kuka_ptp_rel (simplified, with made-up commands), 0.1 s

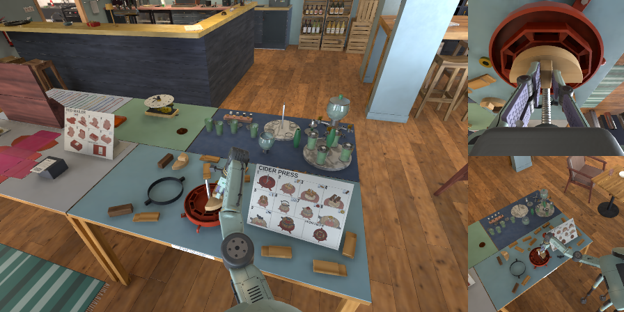R joints -77 100 83 36 -69 -97 105, 539 674 140, -18 33 -92, -87 -49 0, 17. Torso joints 608. Base. Camera 92 45 952, 51 60 -62, 74 -68 -4

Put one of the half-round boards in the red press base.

PTP_REL {A1 0.06, A2 -0.30, A3 0.06, A4 -0.49, A5 0.18, A6 0.42, A7 0.34}
GRIP(0.3)
